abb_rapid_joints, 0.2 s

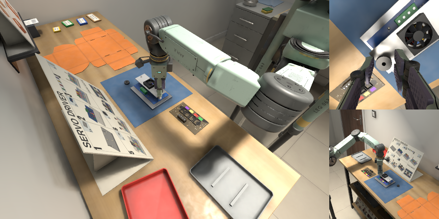R joints -16 109 84 106 70 90 -54, 588 -304 83, 0 0 -100, -61 -80 0, 34. Torso joints 619. Base. Camera 870 101 564, -38 -50 -78, -80 60 1
MoveAbsJ [-15.5,108.9,84.2,105.7,70.4,90.2,-54.0], vmax, fine, tool0;
g_MoveTo 33.5;
Set_torso [619.1];
Set_base [0.0,0.0,0.0];

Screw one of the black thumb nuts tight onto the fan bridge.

MoveAbsJ [-15.5,109.3,84.5,105.6,70.1,89.9,-80.8], vmax, fine, tool0;
